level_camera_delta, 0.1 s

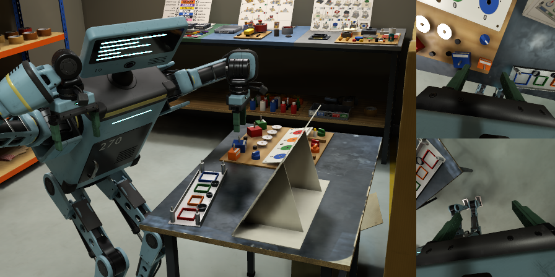R -373 498 1273, 1 100 0, -68 1 -74, 110. L 89 636 1703, 0 100 0, -34 0 -94, 68. Base. Camera 776, -1 37 93, 100 4 0

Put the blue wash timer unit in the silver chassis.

R491500495500500501500 L500528545500489500500 B500500500
